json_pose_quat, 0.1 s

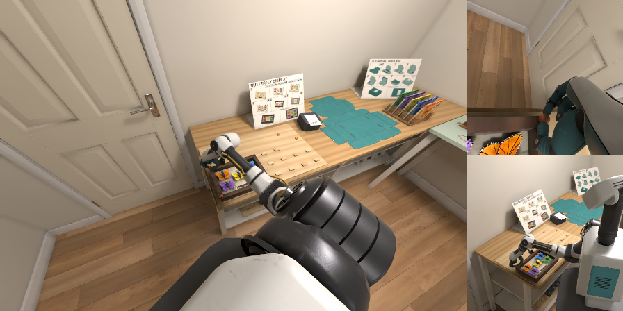R 491 -344 51, 0 0 -100, 81 59 0, 5, tips 18 31 106, 19 57 108, 6 45 64, -10 42 57, -22 41 52. Base. Head -46 49. Camera 47 -61 739, 46 -47 -75, -72 -70 0
{"arm": {"position": [0.491, -0.344, 0.051], "rotation": [0.001, -0.455, -0.890, -0.001], "gripper": 0.005, "thumb": [0.018, 0.031, 0.106], "index": [0.019, 0.057, 0.108], "middle": [0.006, 0.045, 0.064], "ring": [-0.010, 0.042, 0.057], "little": [-0.022, 0.041, 0.052]}, "base": [0.000, 0.000, 0.000], "head": [-0.800, 0.849]}

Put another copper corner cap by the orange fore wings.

{"arm": {"position": [0.491, -0.344, 0.047], "gripper": 0.000, "thumb": [0.017, 0.033, 0.105], "index": [0.019, 0.052, 0.106], "ring": [-0.010, 0.041, 0.058], "little": [-0.021, 0.041, 0.052]}}
